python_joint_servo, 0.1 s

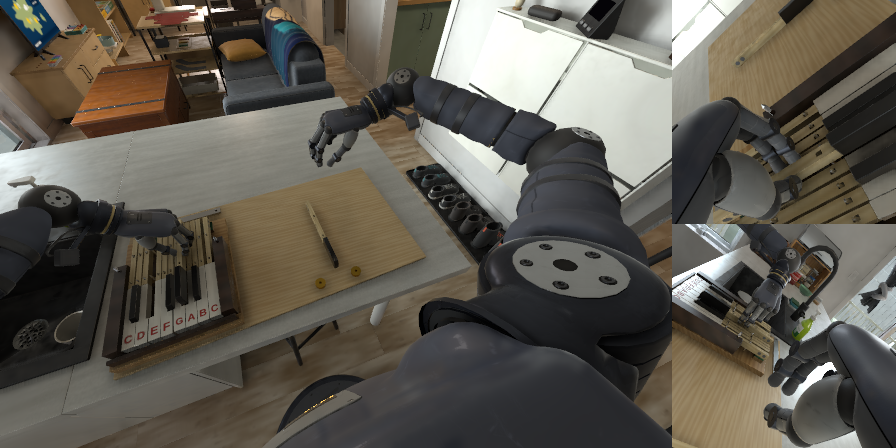R joints 63 71 -60 91 138 -63 -70, 520 -281 1132, 11 42 -90, 24 87 43, 14, tips 15 32 124, 24 61 125, 6 61 126, -10 40 66, -21 39 59. L joints 71 29 -76 66 110 -72 -72, 584 97 989, 0 -4 -100, 18 98 -4, 7, tips 15 -36 124, 24 -58 125, 6 -58 125, -10 -43 56, -22 -42 51. Torso joints 792. Base. Camera 113 -42 1496, 51 -34 -79, -55 -83 0
right.servo_j([1.097, 1.236, -1.050, 1.586, 2.407, -1.108, -1.215])
right.gripper.move(0.014)
right.move_thumb(0.015, 0.032, 0.124)
right.move_index(0.024, 0.061, 0.125)
right.move_middle(0.006, 0.061, 0.126)
right.move_ring(-0.010, 0.040, 0.066)
right.move_little(-0.021, 0.039, 0.059)
left.servo_j([1.239, 0.506, -1.323, 1.154, 1.913, -1.261, -1.257])
left.gripper.move(0.007)
left.move_thumb(0.015, -0.036, 0.124)
left.move_index(0.024, -0.058, 0.125)
left.move_middle(0.006, -0.058, 0.125)
left.move_ring(-0.010, -0.043, 0.056)
left.move_little(-0.022, -0.042, 0.051)
torso.move(0.792)
base.move(0.000, 0.000, 0.000)

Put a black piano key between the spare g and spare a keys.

right.move_thumb(0.015, 0.032, 0.125)
right.move_index(0.023, 0.060, 0.125)
right.move_little(-0.021, 0.040, 0.059)
left.servo_j([1.236, 0.504, -1.323, 1.150, 1.911, -1.259, -1.260])
left.gripper.move(0.000)
left.move_thumb(0.017, -0.048, 0.119)
left.move_index(0.023, -0.051, 0.123)
left.move_middle(0.006, -0.052, 0.122)
left.move_little(-0.021, -0.041, 0.051)
